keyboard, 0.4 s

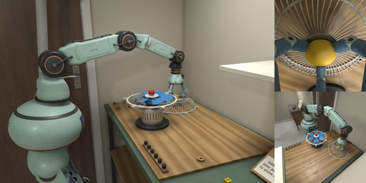R 221 419 1356, -2 100 -1, 38 0 -93, 42, tips 0 -29 134, 25 16 132, -25 15 132. Base. Camera 494, -1 27 96, 100 3 0

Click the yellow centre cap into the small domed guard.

> f4 s2 k1 x15
